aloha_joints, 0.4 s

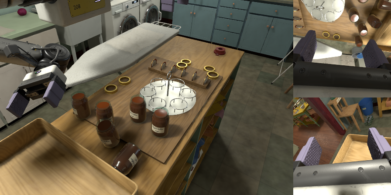R joints 107 77 -138 133 -2 -108 -40, 417 -503 351, 57 -81 -14, -80 -50 -34, 94. L joints 104 10 -86 80 103 -98 72, 530 -27 493, 0 0 -100, 0 -100 0, 94. Torso joints 599. Base. Camera 837 -653 658, -43 65 -62, 83 56 0
[1.820, 0.174, -1.502, 1.405, 1.797, -1.719, 1.256, 1.00, 1.862, 1.349, -2.412, 2.324, -0.037, -1.882, -0.699, 1.00, 0.599, 0.000, 0.000, 0.000]

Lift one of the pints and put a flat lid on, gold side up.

[1.817, 0.175, -1.506, 1.409, 1.795, -1.713, 1.258, 1.00, 1.637, 1.349, -2.410, 2.357, -0.555, -1.771, -0.897, 1.00, 0.602, 0.000, 0.000, 0.000]
